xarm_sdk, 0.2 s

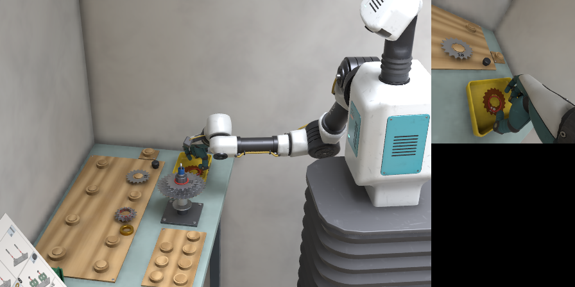R 425 -512 30, 0 -5 -100, 53 -85 4, 30, tips 16 17 107, 15 79 112, 6 44 75, -10 40 66, -21 39 60. Base. Camera 495 1291 1208, -6 -85 -52, -100 7 0
arm.set_servo_cartesian([425.2, -511.7, 30.4, 177.5, 1.2, 31.7])
arm.set_gripper_position(263)
arm.move_thumb(16.1, 17.0, 106.7)
arm.move_index(15.4, 79.5, 112.3)
arm.move_middle(6.1, 43.9, 74.9)
arm.move_ring(-9.9, 40.0, 66.4)
arm.move_little(-21.2, 39.0, 60.0)
base.move(0.0, 0.0, 0.0)

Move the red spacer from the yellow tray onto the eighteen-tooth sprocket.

arm.set_servo_cartesian([427.3, -512.3, 29.3, 179.1, 0.4, 22.0])
arm.set_gripper_position(269)
arm.move_thumb(16.1, 17.9, 106.6)
arm.move_index(15.3, 80.6, 113.9)
arm.move_middle(6.2, 43.7, 74.3)
arm.move_ring(-9.9, 40.0, 65.4)
arm.move_little(-21.2, 39.0, 59.0)
base.move(0.0, 0.1, 0.0)
